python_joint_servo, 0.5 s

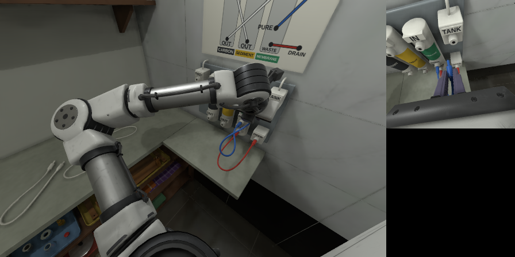R joints -26 107 61 130 -86 -73 -56, 546 -348 278, 37 -59 -71, -84 -54 1, 13. Torso joints 574. Base. Head -19 41. Camera 250 -27 553, 72 -24 -66, -32 -95 0
arm.servo_j([-0.462, 1.869, 1.059, 2.261, -1.509, -1.272, -0.979])
arm.gripper.move(0.013)
torso.move(0.574)
base.move(0.000, 0.000, 0.000)
head.move(-0.324, 0.716)

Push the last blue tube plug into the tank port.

arm.servo_j([-0.401, 1.870, 1.080, 2.203, -1.492, -1.252, -0.939])
arm.gripper.move(0.000)
head.move(-0.326, 0.717)
